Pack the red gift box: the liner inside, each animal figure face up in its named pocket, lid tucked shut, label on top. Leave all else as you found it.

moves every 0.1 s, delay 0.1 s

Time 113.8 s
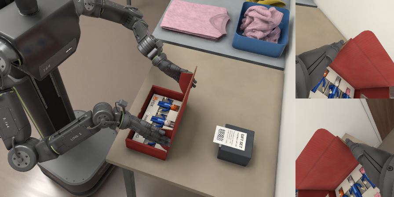C552 R513701386579519558548539421024t547587563i522619584m503629585r485621582l467602572e400712358 L530701426511518402409462483024t547413562i523379581m504373588r485379582l467398573e480702533

Ri501500500
R498499498 L499500501t502500500l501500500
R494499489t499500500l500500501 L502499509
R490499479t500500501i500500499 L505499518t500499500l500499500
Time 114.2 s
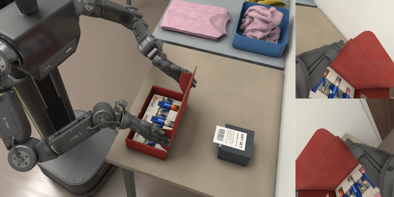C552 R513701386579519558548539421023t546587562i522618585m503629585r485621582l466603571e400712358 L530701426511518402409462483024t547413562i523379581m504373588r485379582l467398573e480702534

R486499471t499500501l501500500e480489481 L507500526
R487499467t500500501e481486479 L510499528500499501500l499499499
R499499468501500502500i500503496 L518499519501498503500t501500500
R515499471503500505500i500505494l500499500 L526499508503496506500t499500500e514486498
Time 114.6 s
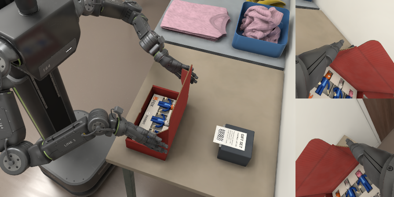C552 R509701378579519558548539421022t546587563i522616587m503629585r485621582l467602573e394709352 L532702433511518402410461483023t547413562i523379581m504373588r485379582l467397572e479697540

R529499476504501508500l499502498 L534499497504494508500t499500500e521494483
R537498480504501510500t501500500 L537499491505493510500t500500501
R538498484504501510500 L535498488504494509500
R533498487503501508500l500500499 L529497488504495508500t499500500
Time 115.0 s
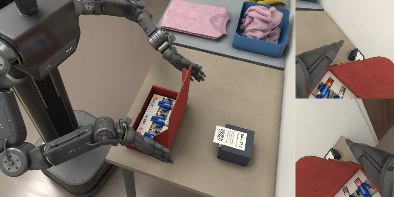C552 R517701369578522559545545423024t547587563i522618585m503629585r485621582l467602573e401703349 L543702434515522404414455476024t547413562i523379581m504373588r485379582l467397572e484694537

R521498492502501505500l500500499 L518498492
Rl500499500 L508498496502498503500
Rt499500500l500499500
Rl500502497
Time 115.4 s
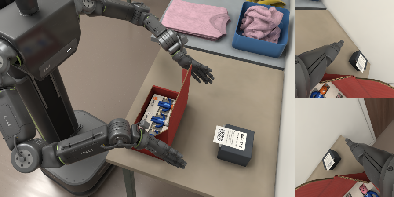C552 R526701366576526559541551424024t547587563i522618584m503629585r485621582l467601574e410699350 L551702431517527405419449471024t546413562i523379581m504373588r485379582l467397572e489694530

hold
hold
R497500506 L494499497
R494499516500499500500 L486499493500501499500
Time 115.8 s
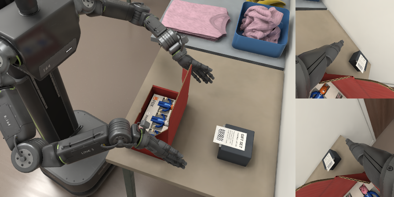C552 R526701366576527559541551424024t546587563i522618584m503629585r485621582l467601574e410699350 L551701431518527405419449470024t546413562i523379581m504373588r485379582l467397572e489694530

R492499525 L478499488499502499500
R491499530500498500500i501500500 L474499484499503499500
R494499531500497500500i501500500e503504506 L475499481500503500500
R497500530500496501500i500500499e506502506 L478499479500504500500
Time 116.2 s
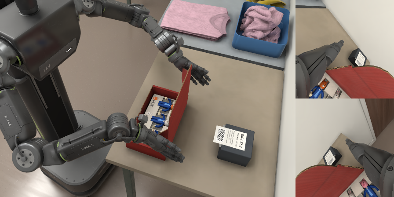C552 R524701372576527559541551424024t546587563i522618584m503629585r485621582l467601574e410701352 L545701427516526405418450472024t546413562i523379581m504373588r485379582l467397572e489697529

R501500526e509501506 L483499480
R503500520i500500499 L489499483500502500500
R503499514i500504495l500499501 L493499488
Rt499501500l499502498 L496499492e504500493
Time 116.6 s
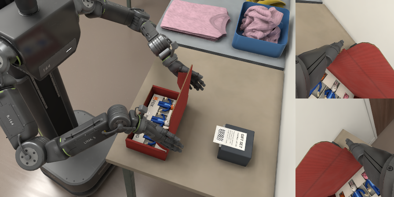C552 R524701381574527562543551426023t546587563i522616587m503629585r485621582l467602574e411701354 L540701421513527405418449475024t546413562i523379581m504373588r485379582l467397572e489699525

Rl499502497 Le503499495
R501500506t501500500
hold
Rt501499501l500501498 Lt501500501
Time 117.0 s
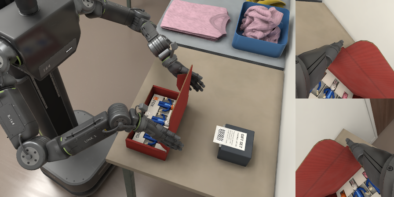C552 R524701381574527562544551426024t547587562i522618584m503629585r485621582l466603572e412701354 L539701421513526404418449475024t546412562i523379581m504373588r485379582l467397572e489699524

R501502506l500501498 L496500495
R497502507498500496500l500501498 L493501497500500495500
R493503509496500491500t499500501l500501497 L488503499498500491500t500501501
R487504511494500485500t498500501l499501497 L483505501495500485500
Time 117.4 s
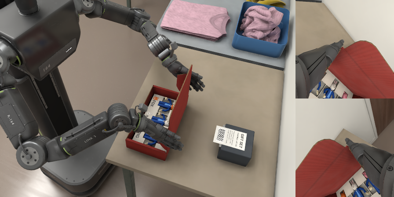C552 R523701382574526562544550426024t549587562i522618584m503629585r485621582l467603572e411702354 L539701421513525404417450476024t548413562i523379581m504372588r485379582l467397572e489699525

R482506513492499481500l499501497 L478505503493500480500t499500501
R480507514491499478500l499501497 L475506504492500477500
R479508514490499477500t497501500l499501496 L474508504492500476500t499500501m500499498e457535504
R480509514491500476500i501500500l499502495 L475511503491500476500t497499501e446542498
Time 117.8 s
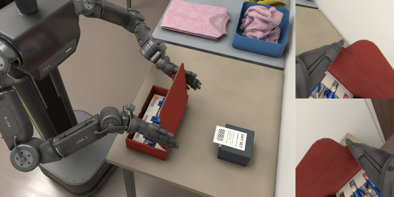C552 R518702384578517560553535422024t548587563i522618584m503629585r485621582l467603572e402709356 L533702423517516403409465479025t549414562i523379581m504372587r485379582l467397572e481704529

R480511513491500477500i501500500l500500498 L476512503491499477500m500498497e436547490
R480514514492500479500t498501500i500500499l501499502 L476515504492499479500t496499501m500498497e430545484
R478516514493500482500t498501501i500500499 L475518505493499483500t497499501e430539482
R477520514496500488500 L474521505495500489500t497499501
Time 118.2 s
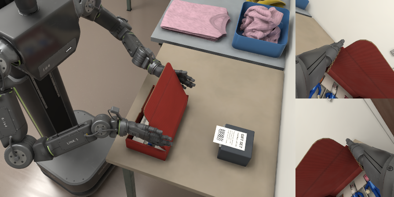C552 R511704386580502560559513420023t546588562i523617585m503629585r485621582l466604569e391719364 L526704426518501402402488482024t549413562i523379581m504373589r486379582l467397572e463717529

R478521513498499493500t498500501i500504495l500500501 L475522505496500494500t497499501l500499499
R485516511t497500501l500499501 L482517502498500497500t496499501
R493509508500500498500t499500501l500500501 Ll500501501
Rt501499501 Lt496499501
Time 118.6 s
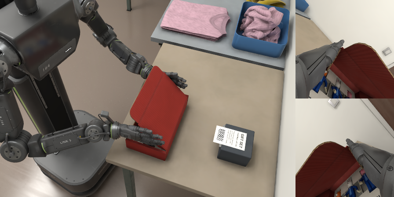C552 R504710389579495561561504421023t544588562i522617585m503629585r485621582l467603572e382725373 L519710428518494402402497483024t547413563i523379581m504374589r485379582l467396570e446724527

L497501497
Rt501499500l500500499
Rl499501498
R498502504496498502500t501500500l499500500 L496504499504502498500
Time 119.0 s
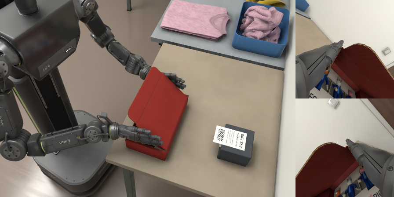C552 R503711390579494561561503421023t545588563i522618585m503629585r485621582l467603572e381726374 L518711429517494402402497483023t545412563i523379581m504374589r485379582l467397572e444724526

R494507503490494504500t502499500 L493509502510507496500t499500500
R490512502484490506500l500499501 L491513505515511494500
R488515501481488507500 L490516507518513493500
R486516500480487508500t500500501 L490516508519513492500t501501501
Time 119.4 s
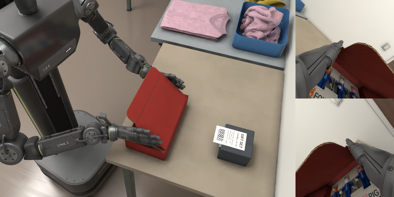C552 R501713390575501566566499425024t546587562i522618584m503629585r485621582l466603572e380722367 L517713429511502401401501489023t544412562i523379581m504374589r485379582l467397572e448720532

R486516499479487508500 L491516508520513492500
R487515498478489509500 L492516509521512491500
R489515496478491509500t500500501 L494515509522510491500
R490515495477492509500t501500500 L495514509523508490500t501500500
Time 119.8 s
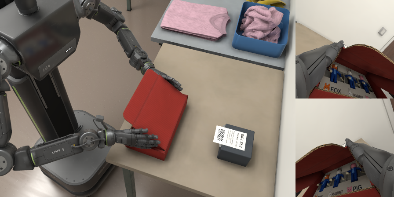C552 R497719390564523573576489436024t547587563i522618584m503629585r485621582l466603571e379711352 L514719432497523403401511505023t545412563i523379581m504374589r485379582l467397572e459709543

R490515494477493509500e510461470 L496514509523507490500e537458513
R490514494476493508500t499501500i500499500e511461473 L496514509523507490500t502501500
R491514494476493508500t501499500 L497515509523507490500
R491514493476494508500 L498514510523506489500
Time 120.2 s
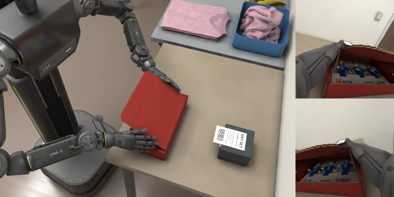C552 R493725388555547569583482447024t547587562i522618585m503629585r485621582l466603571e382699342 L512725436493546412403519517023t546412563i523379581m504373589r485379582l467397572e470696548

R492513493476496508500t497501500i501504495 L498513509524504489500
R493512493475497508500t494502500 L499512509524503488500t501500500m499498496
R494511493475498507500t498501501 L499511509524502488500
R494511494475498507500 L499511508524502487500t501501501
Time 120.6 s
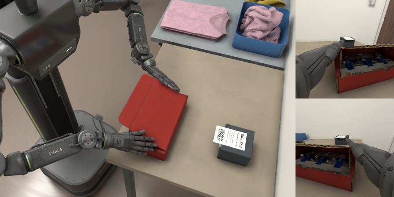C552 R491729385547568556587476457022t544588562i522617586m503629585r485621582l466603571e385689336 L512729439496567426407525528023t546413562i523379581m504373588r485379582l467397572e478687549

R495510495475498507500t505498501 L500510507524501487500t501501501m500498497
R495509496478498506500t504498501 L499508502524501487500
R497507497482499505500 L497504496524502487500t503501500
R497504498488499503500t503498500 L495500489524502487500
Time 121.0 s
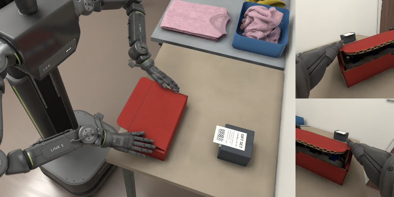C552 R489733382541584537590472465023t545588563i523618585m503629585r485621582l466603571e389684335 L513733442506584446411530536023t545412563i523379581m503373589r485379582l467397572e481685547

R498501499492499502500t503498500i500503496 L495496484523503487500
Rt502499500 L494494481523503487500t503501500
R499500500497500501500t503499500i500503496 L494494480522503487500t502501500
R499499499496499502500t500501499i500500499 L492499479519503492500t499500500e514521462
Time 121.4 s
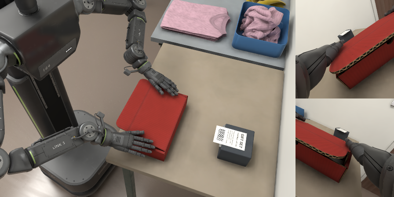C552 R488734382538588528591471470025t548586563i523619584m503629585r485621582l466603571e390683335 L512733439518593468417532546024t548413563i523379581m503373589r485379582l467397572e485691539

R499498498494499502500 L489507478515505500500t498499500
R498496498492498503500t500500499i500499501e509487497 L490514482510504504500
R496493499491497504500t499501500i500502497e508484496 L492518488505503504500t499499500
R489488507489494506500t498501500 L495517494
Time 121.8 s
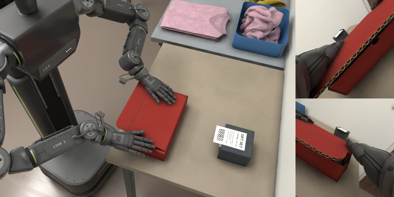C552 R488734381535591523592471472024t549587562i522617585m503629585r485621582l466603571e392681334 L510734432521597485421526555024t547413563i523379581m502372587r485379582l467397572e489697528

R479484519487491509500i500503496 L497513498t501500500m503503503
R471481528485488511500 L498509499t499500500m504503503
R466480533485486513500e517474498 Li501502502m504503503
R465480534486486515500e521473499 Lm505504503
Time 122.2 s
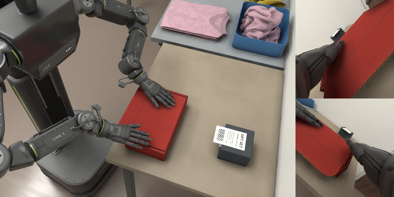C552 R482730385526596512596476484023t547587562i522618585m503629585r485621582l466603571e395675333 L509738431521597486421525555026t547413562i522378580m500369584r485377581l467397572e488699526

R465481533488487517500e525473502 Li501502503m505504503
R466483530492489520500e526473504 Lm506504503r501502503
R467484528495491522500e527471505 Li502503503m507504503
R467485526497493524500 L499505499i502503503m507505503
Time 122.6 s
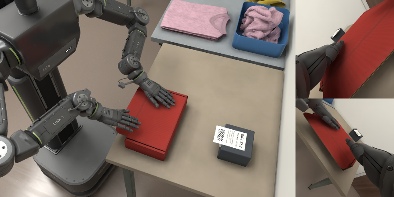C552 R470724396508600501600492501023t547588562i522618585m503629585r485621582l466603571e402666333 L509738431522597486421526555026t546413562i522378580m500369583r485377580l467397572e488700526

R468485525498493525500e530466510 Lm508505503r501501502
R473491522499494522500e528469512 Li502503504m507503501e501499499
R479502517499496517500e523479510 Lm506506504r502502502
R487513510500498512500e516497509 Li502504505m504503503r502503504
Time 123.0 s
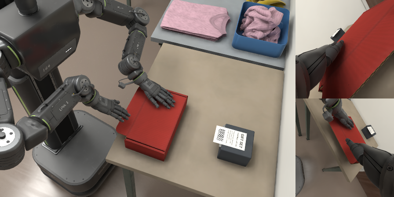C552 R459719404482598497598519509023t547588562i522618585m503629585r485621582l466603571e411656336 L509738431521597486421526555026t546413562i522378579m505369581r484376580l467397572e488700526

R494522505500499508500 L499504500i502503504m502503504
R498526501 Lm502503504r502503503
R501527500500500503500 Lm501504505
R503523498500500503500 L499505500i502505505m501504506r502504504
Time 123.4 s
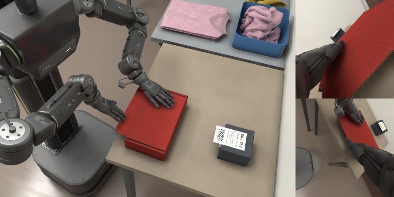C552 R456725406471596496595530511023t547588562i522618585m503630585r485621582l466603571e416657338 L509738431521597485421526555026t546413562i522378579m507370581r485377580l467397572e488700526

R508518497500500503500 Lm500504506r502503503
R509513496500500504500m501497503 L499504500502501504500m500504506r502504504
R508508497500500505500 L500501499i502505505m499505506r502503502
R500500501500499506500m501497503 L503491497504501506500i502506505m499506507r503504503
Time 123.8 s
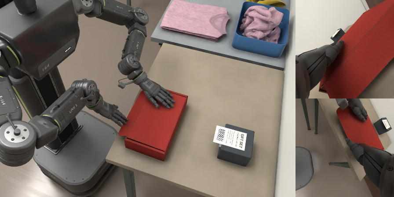C552 R457730406470595496595530511024t547588562i522618585m503631583r485621582l466603571e416661339 L509738431522597485421526555026t546413562i522378580m506369583r485377581l467397572e488700526

R489492506499497507500m501497503 L507478493506501509500i502505505m499504505r503503502
R484488508499496507500 L510472489507501513500i502505505m499504505r502501500
R486488507499496506500 L512472486507500517500i500501501m499501502r500498497e523483475
R489488506500497505500m500497503e505487503 L511477483507500520500i499497498m499498498r499497496e526478472
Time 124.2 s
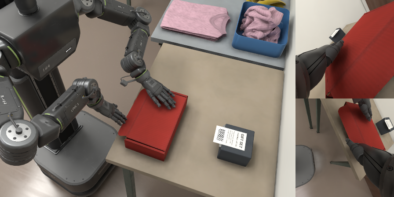C552 R456729407466594495593534513023t547588562i522618585m504630584r485621582l466603571e417659339 L511733429514599490419517557021t546413562i524384585m505374588r487382587l467397572e491698522

R493489505500497503500e506484503 L512482481507499522500i498496497m499497497r498497496e527473469
R496490504500497502500m500499501e506482504 L513486478507499524500i499496497e526471467
R498490504500497502500m500501500e505482504 L514488477507499524500e524469466
R498490503500497501500e504484503 L514488477506499524500m500499498e522467465
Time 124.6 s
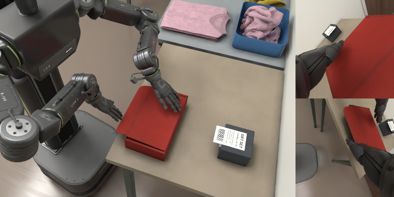C552 R453725408463592493591538516022t547588562i522618585m504627587r485622582l466603571e419655340 L514727423490599498418492557024t546413562i523380583m504371586r486382586l467397572e500690513

R498490503500497501500m499501499 L514488477506499524500e518469466
R498490503500497501500 L514489478506499524500e515470463
R499490503500497501500 L513489477506499524500m500499498e512471460
R499490503500497501500 L514490477506499524500e509472457
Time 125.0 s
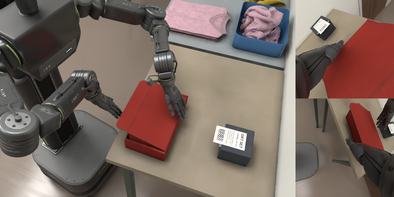C552 R453722409462592492590539519023t547588562i522618585m504628586r485622582l466603571e420650341 L518723415462592506424465554024t546413562i523379582m504372587r485381586l467397572e507680501

R499490503500497501500 L513490477506499523500e506474452
R498493503500497501500 L511491482505499518500e502480461
R499495502
L502496496501499504500
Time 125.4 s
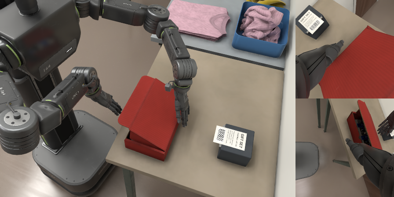C552 R453719410461591490589540522023t547588562i522618585m503629586r485622582l466603571e421648342 L522720408439578512436442550024t546413562i523379582m504373588r485381586l467397572e509671487

hold
hold
R499500500
hold
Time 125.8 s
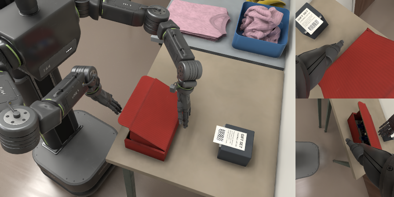C552 R453718410461591490588541523023t547588562i522618585m503629586r485622582l466603571e421647342 L523719407436576512437439549024t546413562i523379582m504373588r485381586l467397572e509670485

hold
L499500501
Lr500497497
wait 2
Lt501500500r500498498
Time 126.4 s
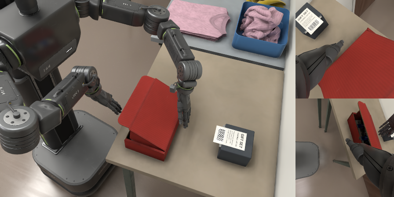C552 R452718410461591490588541523023t547588562i522618585m503629586r485622582l466603571e421647342 L523719407436576512437440549024t546413562i523379582m504373588r485379583l467397572e509670485

Lt513509503i499502501m500499498
Lt525534516i497503503m500503501
Lt516563529i496506505m500511504r502504503l503499499
Lt485583530i496508506m500514502r504509505l505498498
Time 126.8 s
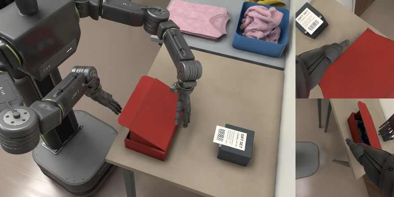C552 R452718410461591490588541523023t547588562i522618585m503629586r485622582l466603571e421647342 L523719407436576512437440549041t566432572i521382584m504376590r485378582l467397572e509670485

Lt448584514i498507505m500511499r504512506l506498498
Lt451558498r502506501
Lt468531491
Lt487512493l501500500
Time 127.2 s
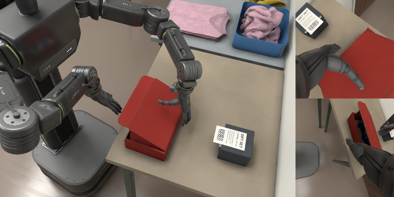C552 R452718410461591490588541523023t547588562i522618585m503629586r485622582l466603571e421647342 L523719407436576512437440549080t522524594i518390590m504389591r489389589l473395570e509670485

Lt497504496r500500499
Ri500499501 Lt497501498
Rt503496504i499477513m500488511r500497503
Rt502488511i497437509m500447521r502468519l501489509 Lt498500499
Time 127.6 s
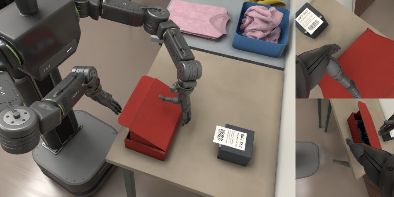C552 R452718410461591490588541523022t547587562i522616587m503628586r485621582l466603571e421647342 L523719407436576512437440549080t514531590i518390590m504389591r489389588l474395570e509670485

Rt496479518i496423477m501413496r505426509l507454515
Rt484474518i497447456m501424458r506417471l514431492
Rt482478514m502461450r504447449l513445466
Rt487488505r502485460l510476464
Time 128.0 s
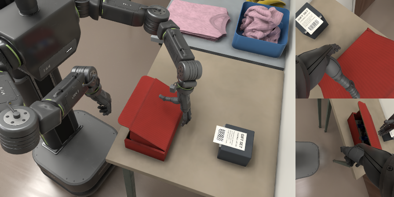C552 R452718410461591490588541523000t538564583i518535564m505535572r491535577l475541578e421647342 L523719407436576512437440549080t513531589i518390590m504389591r489389588l474395570e509670485

Ri500500495m500500491l503497479
Rt498498500i500500496m500500496r500501495
R502499503500501501500t500498501r500500498l500501496 L498501501
R511496512500504502500m500500499 L495503501499500498500
